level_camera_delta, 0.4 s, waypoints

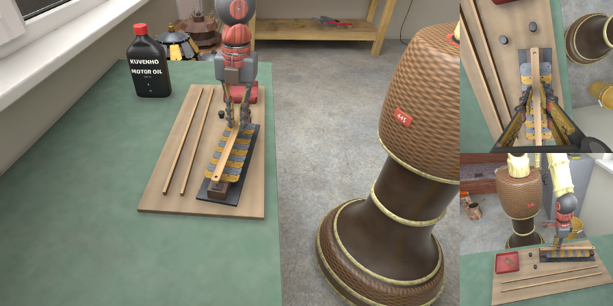R 10 411 610, 1 100 0, 97 -1 -25, 16. Camera 504, -1 65 76, 100 2 0

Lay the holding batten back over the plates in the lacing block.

R501508498500499500485
